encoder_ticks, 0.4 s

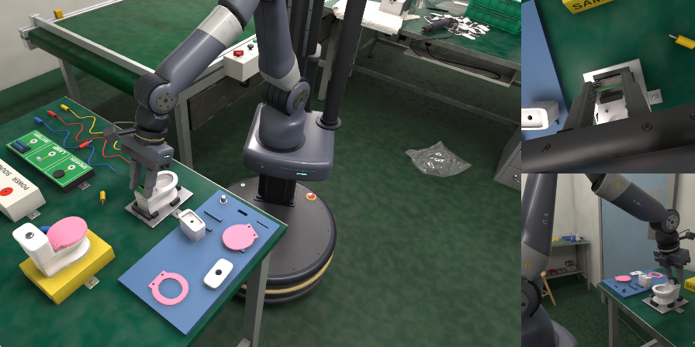R joints 35 27 91 7 41 -15, 483 -275 891, 35 -15 -92, -41 -91 0, 33. Torso joints 385. Base. Camera 1012 57 1513, -71 -8 -69, -17 98 6
2446,2351,3081,2123,2511,1877,33,385,0,0,2048

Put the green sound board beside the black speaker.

2445,2350,3083,2122,2511,1878,45,384,0,0,2048
